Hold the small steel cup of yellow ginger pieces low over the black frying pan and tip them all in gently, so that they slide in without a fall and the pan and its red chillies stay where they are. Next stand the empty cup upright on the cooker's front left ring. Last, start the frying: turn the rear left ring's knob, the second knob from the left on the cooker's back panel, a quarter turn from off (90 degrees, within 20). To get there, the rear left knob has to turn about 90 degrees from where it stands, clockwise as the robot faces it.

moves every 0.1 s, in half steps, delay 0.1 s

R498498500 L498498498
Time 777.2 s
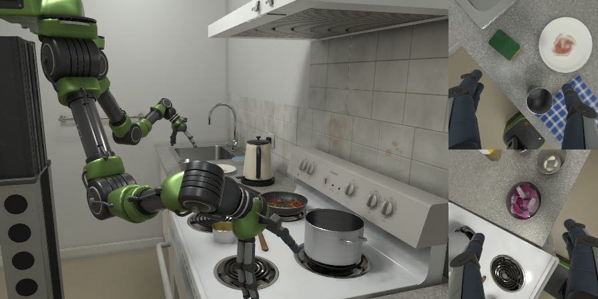C512 R524591414540591496430528434126t500425646i512574647m488574647e429569462 L443591738518594531587500450126t500575645i512426647m488426647e388562652

hold
Re502506498 Le502504502
R498498498e504512498 L498498500e502512504
Re506520495 Le503518508
R498496498e507526493 L498496500e505524510
Re509532491 Le505530512
Re511538489 Le505536514
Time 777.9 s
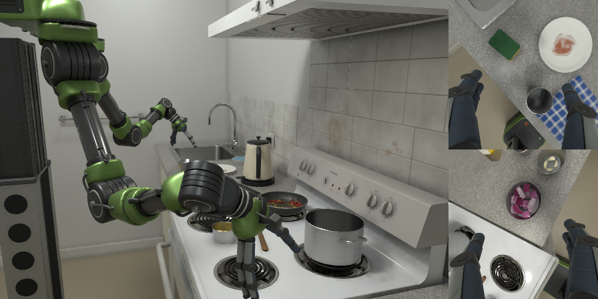C512 R524590414540591496430528434126t500425646i512574647m488574647e430573461 L443591738517594531587500450126t500575645i512426647m488426647e388566653

Re513542489 Le507540515
Re515544487 Le508542517
Re517544484 Le508542517
Re517544484 Le508542517
Re517542484 Le508540519
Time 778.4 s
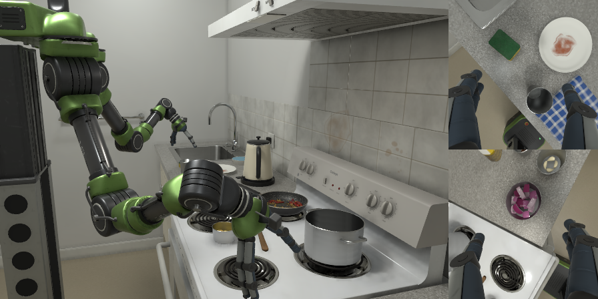C512 R523590414540591496430528434126t500425646i512574647m488574647e433582458 L443591738518594531587500450126t500575645i512426647m488426647e389574656

Re517540486 Le508536517
R498500500e515536487 Le507532515
Re513530489 L498500500e507528515
Re511524491 Le505524512
R498500498
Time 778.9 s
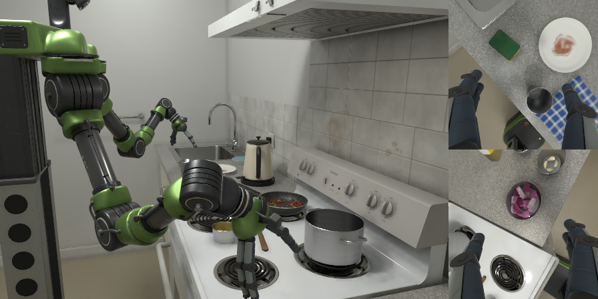C512 R523590414540591496430528434126t500425646i512574647m488574647e435588456 L443591738517594531587500450126t500575645i512426647m488426647e390580659

R498502498e506512495 Le503512506
hold
hold
hold
hold
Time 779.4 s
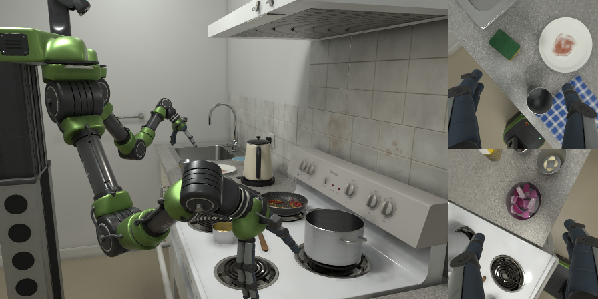C512 R523591414540591496430528434126t500425646i512574647m488574647e436590455 L443591738518594531587500450126t500575645i512426647m488426647e391582660

R497500512498500498500t500503500i500497500m500497500
R496502526496498498500t500505500i500495500m500495500
R497506557494498497500
R496510583489496495500t500504500i500496500m500496500
R496514611487494491500t500503501i500498501m500498501
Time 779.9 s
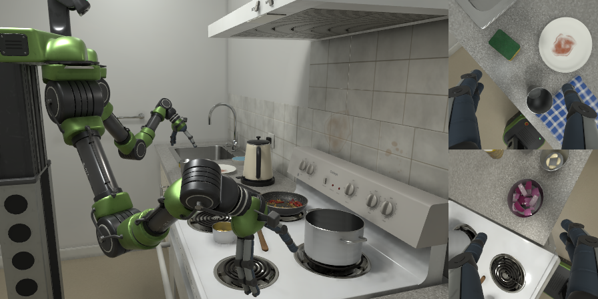C512 R523591420542591494431527433121t500430646i512568647m488568647e434593460 L443591738517594531587500450126t500575645i512426647m488426647e391582660

R494516631483494492500t500511503i500492502m500492502
R494518645481494490500t500503501i500498501m500498501
R492518649481494490500t500509501i500493501m500493501
R492520651481492490500t500513502i500490502m500490502
R492520649481492490500t500495498i500503498m500503498
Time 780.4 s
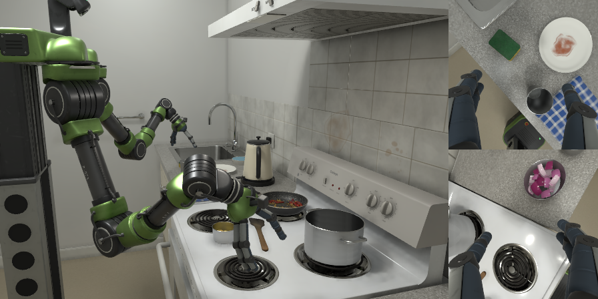C512 R523595447548586484435522427102t500441648i512561649m488561649e425602477 L443591738517594531587500450126t500575645i512426647m488426647e391582660

R492520649481492490500
R490520648481492490500
R482520646481492490500
R469520644483492490500
R455520641483492490500
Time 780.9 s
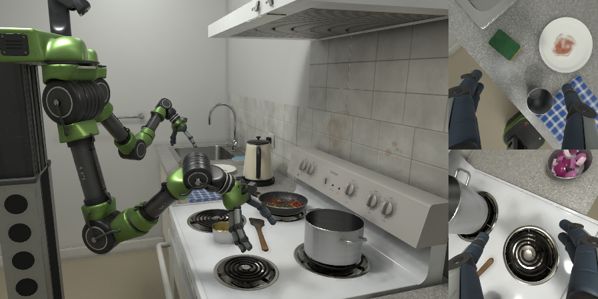C512 R521599476554581476440516421117t500432646i512566646m488566646e411606490 L443591738517594531587500450126t500575645i512426647m488426647e391582660

R443520636481492490500
R434520633481492490500
R430520631481492490500
R428520629481492490500
R428520629481492490500
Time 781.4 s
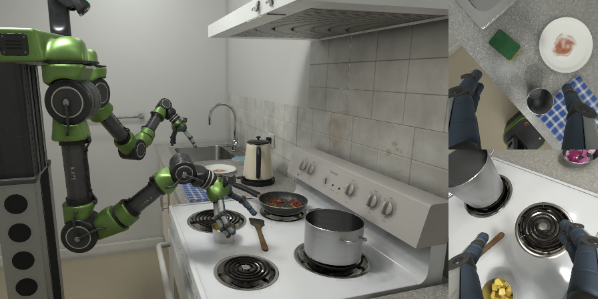C512 R509603503560573468445509417117t500432646i512567646m488567646e392607492 L443591738517594531587500450126t500575645i512426647m488426647e391582660

R428518629481492490500
R428518629483492490500
R433518621483492490500
R440516606485492491500
R451512581489494493500
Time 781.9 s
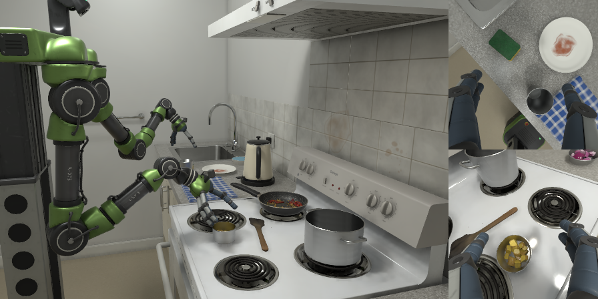C512 R496606528567564462449502414117t500432646i512567646m488567646e387606486 L443591738517594531587500450126t500575645i512426647m488426647e391582660

R465508558493496495500
R479504532496498496500
hold
hold
hold
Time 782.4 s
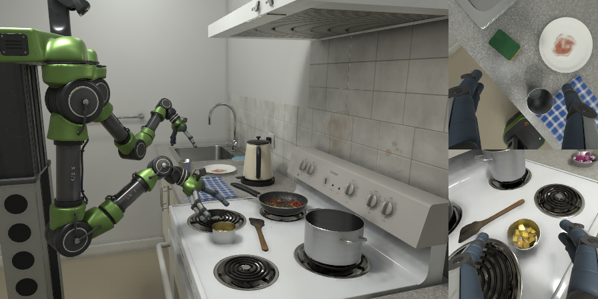C512 R492607535569561461451500413117t500432646i512567646m488567646e389606484 L443591738517594531587500450126t500575645i512426647m488426647e391582660

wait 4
R498500496
hold
hold
hold
R500508496498500496500t500504500i500495500m500495500
R502518496495500492500t500505500
R503540494491500485500i500495500m500495500
R507556491488500477500t500504500i500495500m500495500
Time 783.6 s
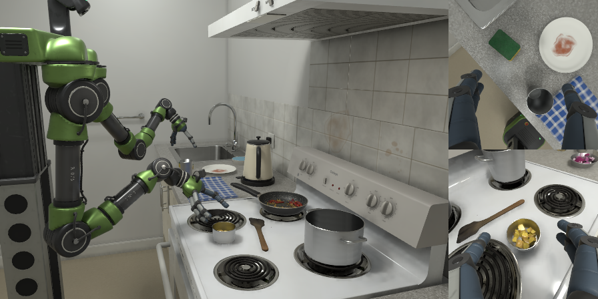C512 R492610535571558460451500413108t500437646i512562646m488562646e387606483 L443591738517594531587500450126t500575645i512426647m488426647e391582660

R511568487485500473500t500504500i500495500m500495500
R515570487485500473500t500504500i500495500m500495500
R517564486488498479500t500504500i500495500m500495500
R515554489493498485500t500504500i500494500m500494500
R511540491495498490500t500504500i500494500m500494500
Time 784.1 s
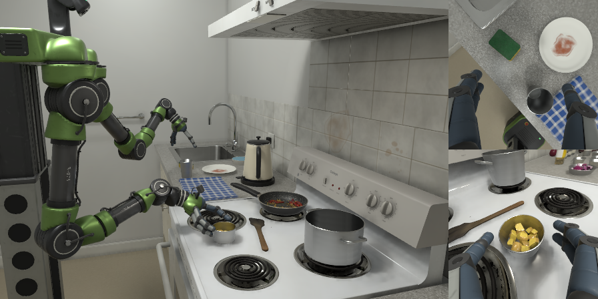C512 R495622533579543455451500413095t500442646i512555646m488555646e384605479 L443591738517594531587500450126t500575645i512426647m488426647e391582660

R505526493t500504500i500494500m500494500
R502514496t500504500i500494500m500494500
R500506496t500504500i500494500m500494500
Rt500504500i500494500m500494500
Rt500505500i500495500m500495500
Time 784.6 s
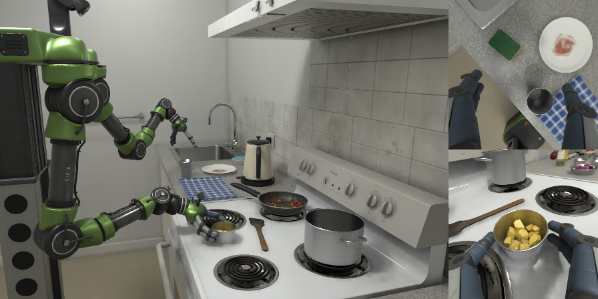C512 R496625532580540455451500413081t500448646i512546646m488546646e384605479 L443591738517594531587500450126t500575645i512426647m488426647e391582660

Rt500505500i500495500m500495500
Rt500505500i500495500m500495500
Rt500499500i500495500m500495500
Rt500499500i500500501m500495500
Rm500495500
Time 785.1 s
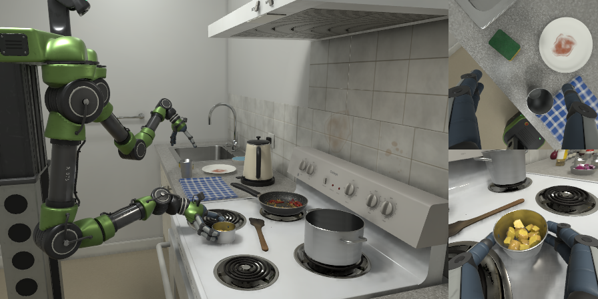C512 R496625532580540455451500413074t500450646i512542647m488540646e384605479 L443591738517594531587500450126t500575645i512426647m488426647e391582660

Ri500501500m500495500
Rt500505500i500496499m500497500
Rt500514499i500489498m500491499
Rt500523498i500483498m500485498
Rt500524497i500483498m500483497
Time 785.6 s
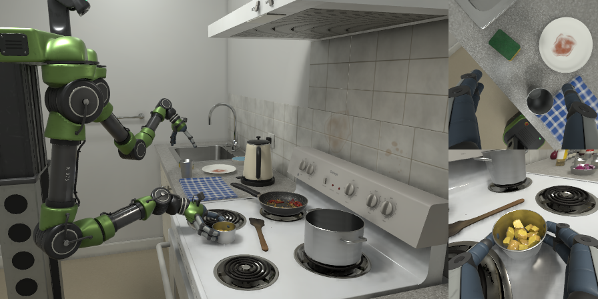C512 R496625532580540455451500413070t500452645i512541646m488538646e384605479 L443591738517594531587500450126t500575645i512426647m488426647e391582660

Rt500525497i500481498m500480497
hold
Ri500480497
R500494498
R500486500
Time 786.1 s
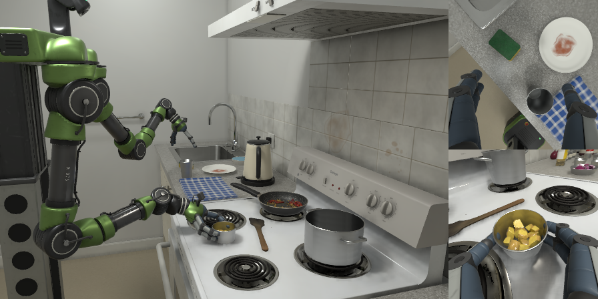C512 R496625532580540455451500413069t500453645i512541646m488538647e384605479 L443591738517594531587500450126t500575645i512426647m488426647e391582660

R502472502
R505458506
R509444515500496500500
R516432525500494500500
R526426538500488500500
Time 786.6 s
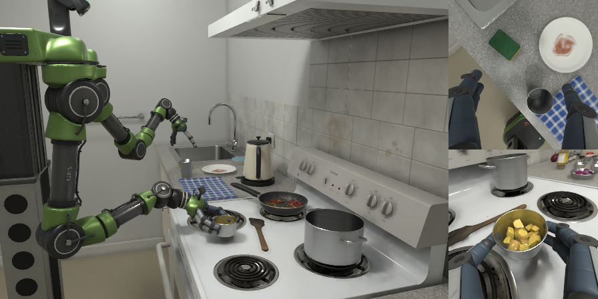C512 R498617534580541456452500412069t500453645i512541646m488538647e386606481 L443591738517594531587500450126t500575645i512426647m488426647e391582660

R533426549500484500500
R542432562502480500500
R549444574502478500500
R556456583502476498500
R561468591500476498500
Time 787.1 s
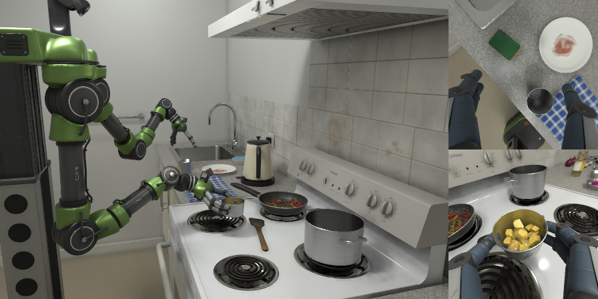C512 R506605547585541467463500407069t500453645i512541646m488538647e394607490 L443591738517594531587500450126t500575645i512426647m488426647e391582660

R563478594500476500500
R566484598500474500500
R568486600502474500500
R568488598502476500500
R561488589502478500500
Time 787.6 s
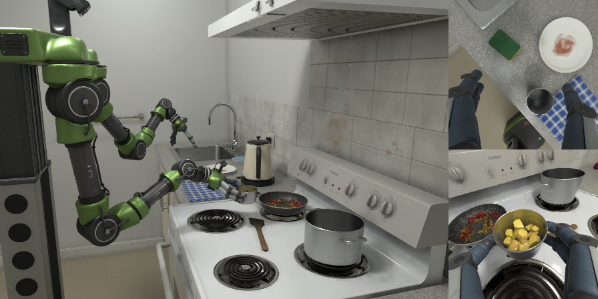C512 R520602567589541481479500402069t500453645i512541646m488538647e407606503 L443591738517594531587500450126t500575645i512426647m488426647e391582660

R552490577500480500500
R538492559500484500500
R526494540500488500500
R514496521
hold
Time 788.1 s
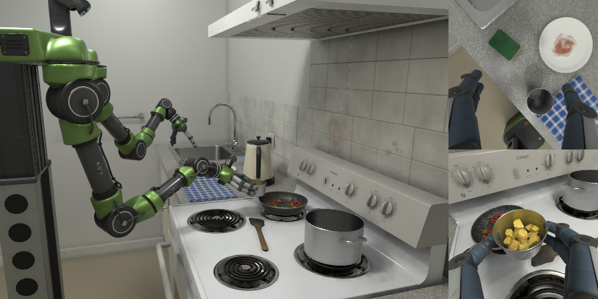C512 R528601579591541490489500401069t500453645i512541646m488538647e415604510 L443591738517594531587500450126t500575645i512426647m488426647e391582660

hold
hold
hold
R503498506502502502500
R509500515505506506500
R521500532509512511500
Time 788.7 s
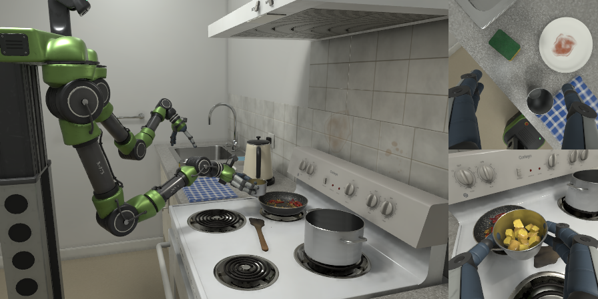C512 R528601580590542490489500401069t500453645i512541646m488538647e416604511 L443591738517594531587500450126t500575645i512426647m488426647e391582660

R533502549514520517500
R542502566518526522500
R550504580521530526500
R554502585523532528500
R554502587523534530500
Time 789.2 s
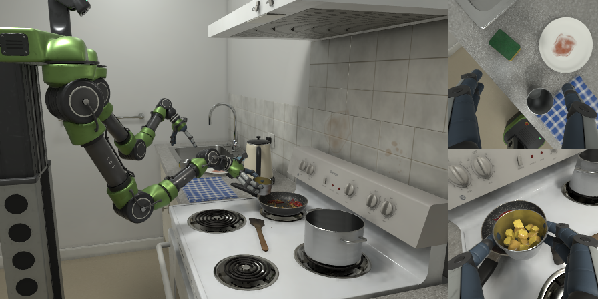C512 R537603593581556481472508404069t500453645i512541646m488538647e429596526 L443591738517594531587500450126t500575645i512426647m488426647e391582660

R550504578525530532500
R542506564527526532500
R532510543529520533500
R522514524531514533500
R517516506535508535500
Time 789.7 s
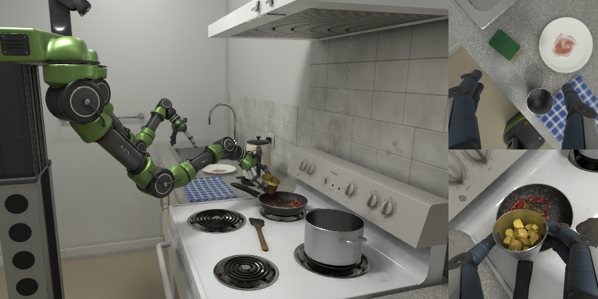C512 R545605605563575480453516413069t500453645i512541646m488538647e442582539 L443591738517594531587500450126t500575645i512426647m488426647e391582660

R512518497537504535500
R509518491537502535500
R507516491537500535500
R507512489537500533500
R509510487539502532500
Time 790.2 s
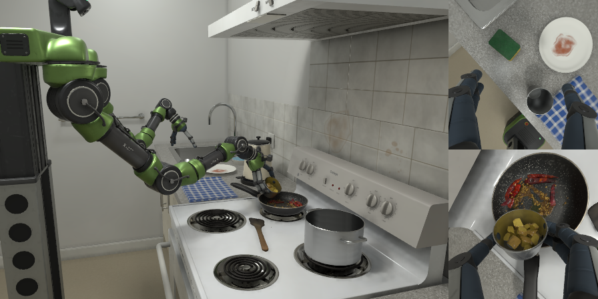C512 R546610605543590499447525419069t500453645i512541646m488538647e448580536 L443591738517594531587500450126t500575645i512426647m488426647e391582660

R509508487537502533500
R511506485537502533500
R511506485535502531500
R509506485535502529500
R509506485533502527500
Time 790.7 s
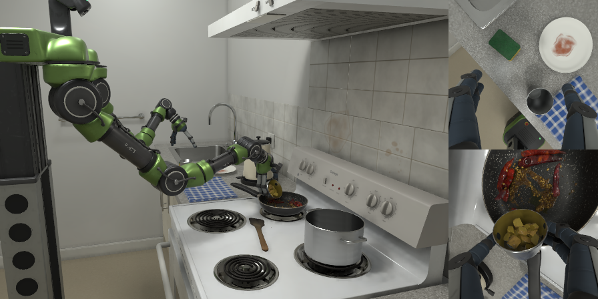C512 R548612604523595521439531427069t500453645i512541646m488538647e453579531 L443591738517594531587500450126t500575645i512426647m488426647e391582660

R509506485531502525500
R509506485526500524500
R509504487524500522500
R509504487524500520500
R507504487522502518500
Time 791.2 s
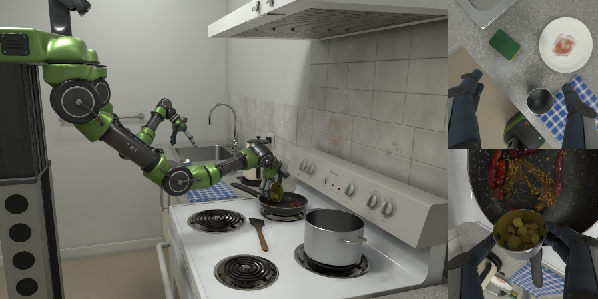C512 R550613602508592538434534433069t500453645i512541646m488538647e458577527 L443591738517594531587500450126t500575645i512426647m488426647e391582660

R507504487522502518500
R505504489520502516500
R505502489520502516500
R507502487520500516500
R505502487520500516500
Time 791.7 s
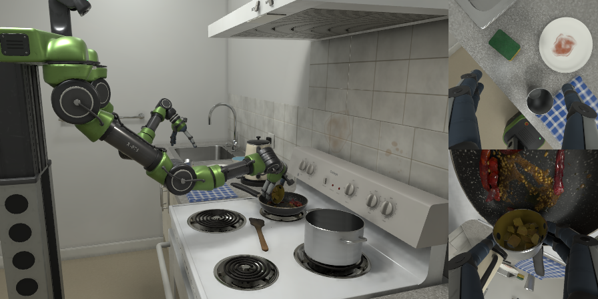C512 R551615601498586550429534438069t500453645i512541646m488538647e461575524 L443591738517594531587500450126t500575645i512426647m488426647e391582660

R507502487520500516500
R505500487520502516500
R505498489520502516500
R505498489519502514500
R503498490517502514500m500480495
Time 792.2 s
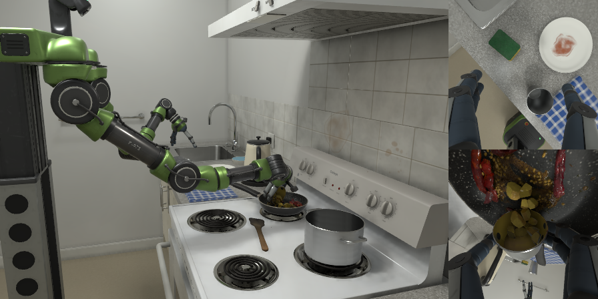C512 R553615599489578561425534443069t500453645i512541646m488538647e465572521 L443591738517594531587500450126t500575645i512426647m488426647e391582660

R503498492517500514500
R503496492515500513500
R501496492515500513500
R499496492515502513500
R499494494515502513500
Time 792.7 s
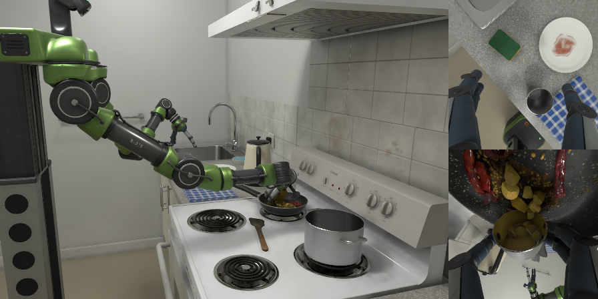C512 R553615598483570569422533447069t500453645i512541646m488538646e468569520 L443591738517594531587500450126t500575645i512426647m488426647e391582660

R499492494515502511500
R499488494513500511500
R498484496513500511500
R498478496513500511500
R496478496511500509500
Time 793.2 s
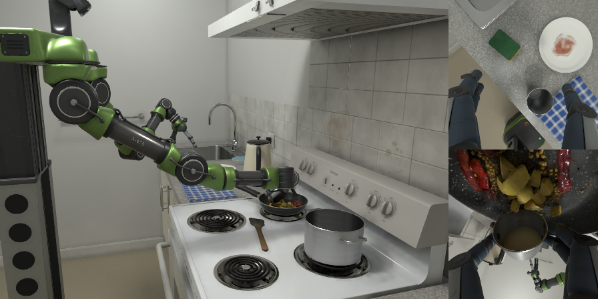C512 R554613598478562575419531451069t500453645i512541646m488538646e471565519 L443591738517594531587500450126t500575645i512426647m488426647e391582660

R496480496509500507500
hold
R496490498
hold
hold
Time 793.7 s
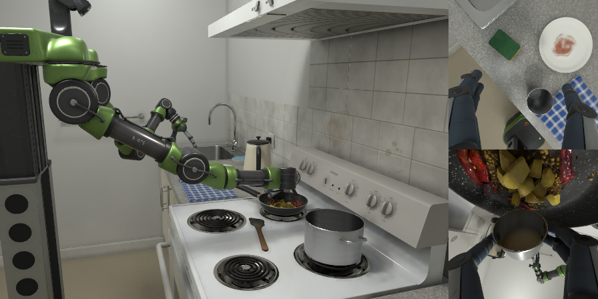C512 R553611598476558578418530452069t500453645i512541646m488538646e472565519 L443591738517594531587500450126t500575645i512426647m488426647e391582660

hold
hold
hold
R494494497
hold
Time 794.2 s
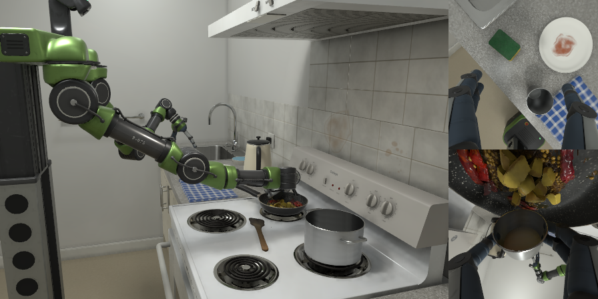C512 R553610598476558578418530452069t500453645i512541646m488538646e472565519 L443591738517594531587500450126t500575645i512426647m488426647e391582660

R494494497
hold
hold
R496496496
hold
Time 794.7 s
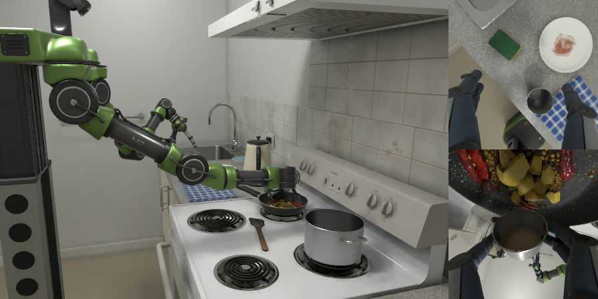C512 R553610598476558578418530452069t500453645i512541646m488538646e471566519 L443591738517594531587500450126t500575645i512426647m488426647e391582660

hold
hold
hold
hold
hold
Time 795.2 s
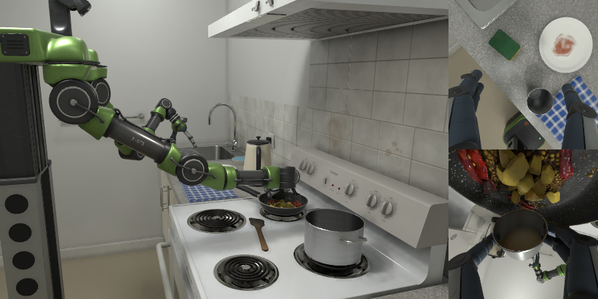C512 R553610598476558578418530452069t500453645i512541646m488538646e471566519 L443591738517594531587500450126t500575645i512426647m488426647e391582660

hold
hold
hold
R496492496500500496500 Lt500493500i500507500m500507500
R493486495497500492500 Lt500488500i500512500m500512500
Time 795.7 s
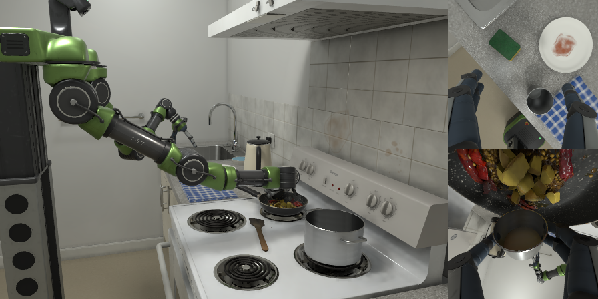C512 R553610598476558578418531452069t500453645i512541646m488538646e471566518 L443591738517594531587500450126t500574646i512427647m488427647e391582660

R489476495491498485500 Lt500488500i500512500m500512500
R485464493486496477500 L499498494t500489500i500511500m500511500
R481454494479492468500 L503496488502502498500t500489500i500511500m500511500
R475450490476492462500 L512496475504504496500t500489500i500511500m500511500
R469454487474490458500 L526492453505506491500t500489500i500511500m500511500
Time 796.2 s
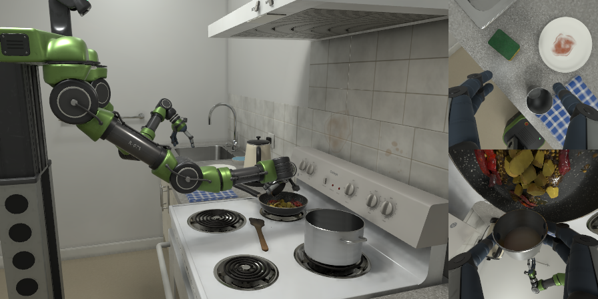C512 R551604598484569571425538446069t500453645i512541646m488538646e465574518 L444591737518593531586500450092t500555646i512446647m488446647e391583659

R462464483472492458500 L540490430509510489500t500489500i500511500m500511500
R454474480472490458500 L555490406511514485500t500489500i500511500m500511500
R448484479472490458500 L566488389514516483500t500489500i500511500m500511500
R444490477472490456500 L573486379514518481500t500489500i500512500m500512500
R440492478472490456500 L576486374516518480500t500488500i500512500m500512500
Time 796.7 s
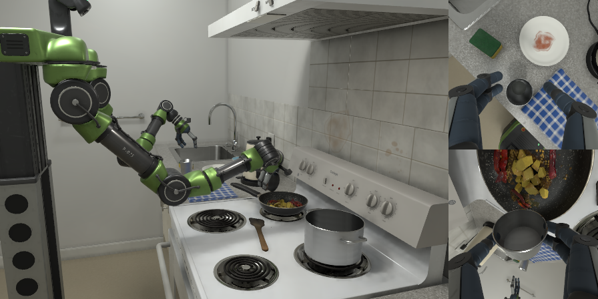C512 R543600594502583555441546434069t500453645i512541646m488538646e454584518 L455589720530589536581496442061t500539646i512462647m488462647e392591647

R440492478472492456500 L576486374516518478500t500488500i500512500m500512500
R439494476472490458500 L576488374516520478500t500488500i500512500m500512500
R440494478472490458500 L576486374516520478500t500496499i500503499m500503499
R441496475472490458500 L576486372516520478500t500487496i500510497m500510497
R439498476472490456500 L576486372514518479500t500495500i500505500m500505500
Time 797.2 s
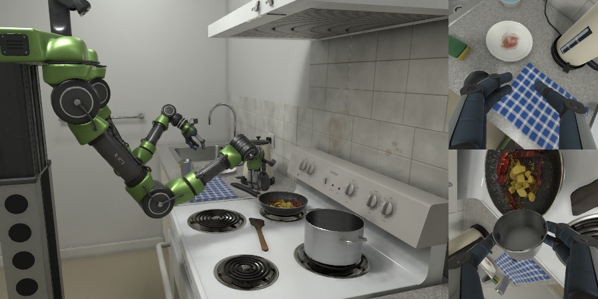C512 R532599590525588540459547421069t500453645i512541646m488538646e441593516 L471587696546579540573492432034t500525645i512475646m488475646e392598632

R439500476472492456500 L576488372514518479500t500489497i500508498m500508498
R437506474472492456500 L576488374516520478500t500501501i500500501m500500501
R435512474472490456500 L576486374516520478500t500495499i500504500m500504500
R433518472472490458500 L576486374516520478500t500489496i500509498m500509498
R431522472472490458500 L576488374516520480500t500500501i500501500m500501500
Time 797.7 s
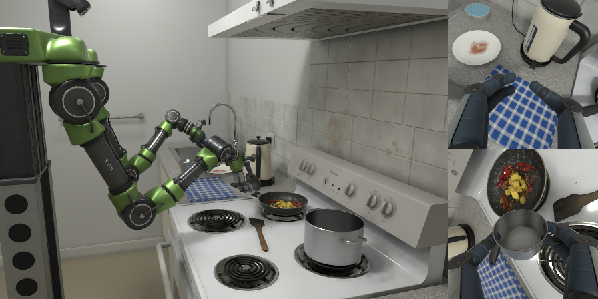C512 R521600585548584525478540411069t500453645i512541646m488538646e426601512 L486584672561567541562491422016t500516643i512482646m488482646e390603619

R429524473472490458500 L576488372516520480500t500506502i500497501m500497501
R429526471472490456500 L576488374516520478500
R429528471472490456500 L576488374516520478500
R429528471472492456500 L576488374516520478500
R431528470472492456500 L576488374514520479500
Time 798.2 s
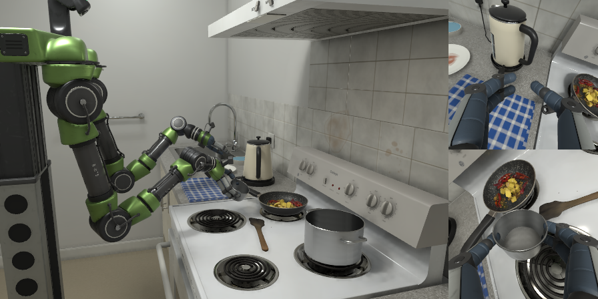C512 R508605579570570514493526404069t500453645i512541646m488538646e408606503 L502582648575554539550492414024t500521645i512480646m488480646e389604610

R431528470472492456500 L578488374514518479500
R431530472472490456500 L578488374516518478500
R431532472474490458500 L578486374516520478500
R435536474476490462500 L577488376516520478500
R444538477481492468500 L575488378516520478500
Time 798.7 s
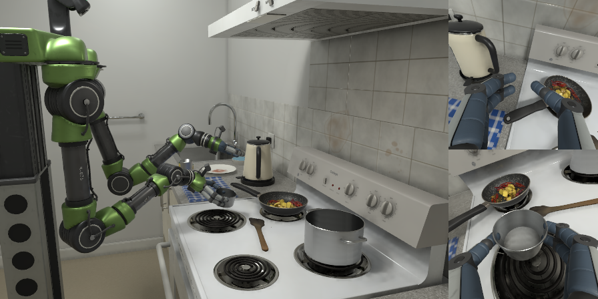C512 R495611574586550508504508400069t500453645i512541646m488538646e393607489 L518580624586538534539496408024t500521645i512480646m488480646e392604605

R454544482486494477500 L570490387514518481500
R467546487491498485500 L561490400512516483500
R477544492 L547492421509512487500
R485536495 L533494445507510491500
R490524497 L517494468
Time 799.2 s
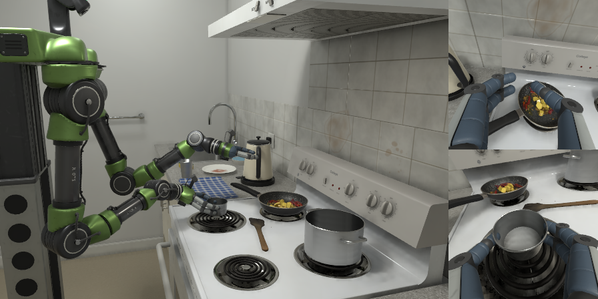C512 R489619571591541506507501400069t500453645i512541646m488538646e388606481 L530578606592527528529500404024t500521645i512480646m488480646e397603602

R494514499 L507496485
hold
R498502500
hold
hold
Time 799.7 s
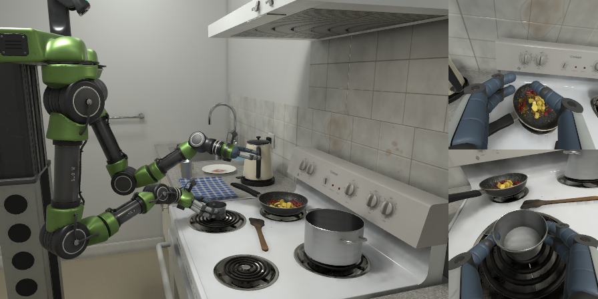C512 R489621571591540506507501400069t500453645i512541646m488538646e388606480 L531578604593525527528500404024t500521645i512480646m488480646e398602601

hold
hold
R498500502
R500502502 L496496498
hold
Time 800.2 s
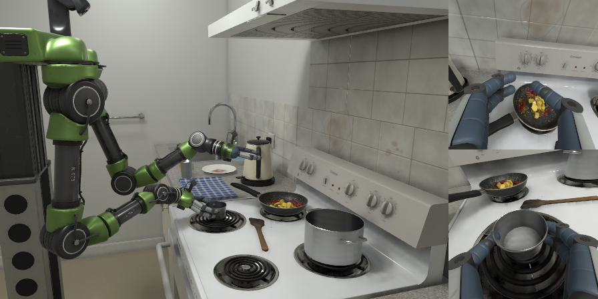C512 R489622571591540506507501400069t500453645i512541646m488538646e388606481 L531578604593525527528500404024t500521645i512480646m488480646e398602601

hold
hold
hold
R498500500
hold
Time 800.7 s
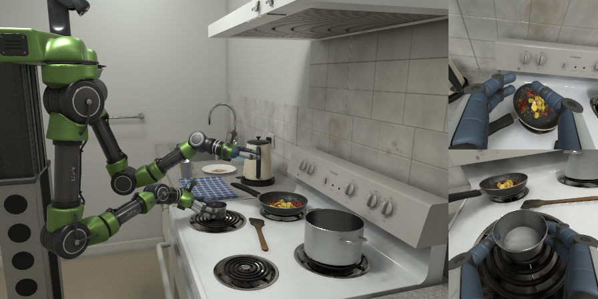C512 R489622571591540506507501400069t500453645i512541646m488538646e388606481 L531577604593525527528500404024t500521645i512480646m488480646e398602601

hold
L498498500
hold
hold
hold
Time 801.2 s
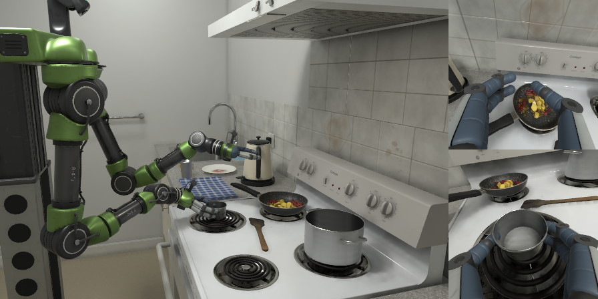C512 R489622571591540506507501400069t500453645i512541646m488538646e388606481 L531577604593525527528500404024t500521645i512480646m488480646e398602601

hold
hold
hold
hold
hold
